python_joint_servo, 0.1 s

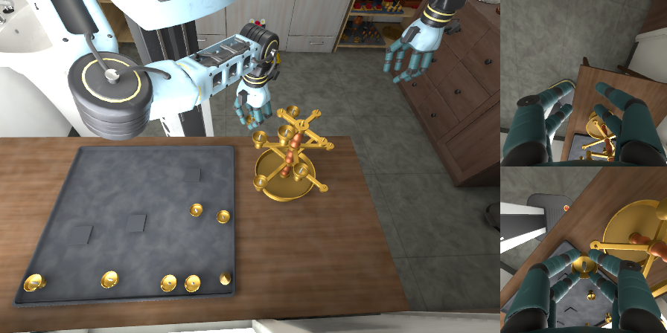R joints 69 17 -100 113 65 -85 94, 299 14 193, 0 -1 -100, 100 9 0, 10, tips 19 -13 130, 19 14 130, -19 15 131, -19 -12 130. L joints 99 64 -109 89 -86 79 -5, 502 381 299, 0 0 -100, 88 -47 0, 32, tips 19 24 131, 19 -24 131, -19 -24 131, -19 24 131. Torso joints 851. Base. Camera 622 -321 686, -36 39 -85, 68 74 5
right.servo_j([1.201, 0.290, -1.738, 1.972, 1.136, -1.477, 1.647])
right.gripper.move(0.010)
right.move_thumb(0.019, -0.013, 0.130)
right.move_index(0.019, 0.014, 0.130)
right.move_middle(-0.019, 0.015, 0.131)
right.move_ring(-0.019, -0.012, 0.130)
left.servo_j([1.732, 1.124, -1.897, 1.548, -1.496, 1.387, -0.081])
left.gripper.move(0.032)
left.move_thumb(0.019, 0.024, 0.131)
left.move_index(0.019, -0.024, 0.131)
left.move_middle(-0.019, -0.024, 0.131)
left.move_ring(-0.019, 0.024, 0.131)
torso.move(0.851)
base.move(0.000, 0.000, 0.000)

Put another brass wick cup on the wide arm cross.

right.servo_j([1.209, 0.248, -1.708, 1.878, 1.164, -1.470, 1.586])
right.gripper.move(0.000)
right.move_thumb(0.018, -0.006, 0.127)
right.move_index(0.019, 0.002, 0.126)
right.move_middle(-0.019, 0.003, 0.126)
right.move_ring(-0.019, 0.000, 0.125)
left.servo_j([1.732, 1.124, -1.897, 1.550, -1.496, 1.387, -0.079])
left.move_index(0.019, -0.025, 0.131)
left.move_ring(-0.019, 0.025, 0.131)
